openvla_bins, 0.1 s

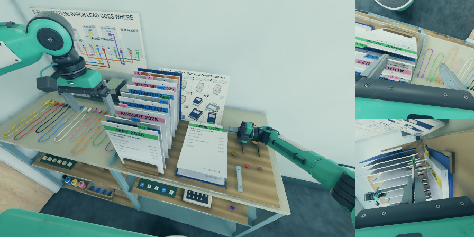R 255 58 794, -97 -15 20, 2 75 66, 4. L -260 -29 455, 0 71 70, -99 -11 11, 110. Base. Camera 679, 0 -71 -70

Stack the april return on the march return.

128 128 128 131 127 128 1 128 128 128 128 128 128 255 128 128 128
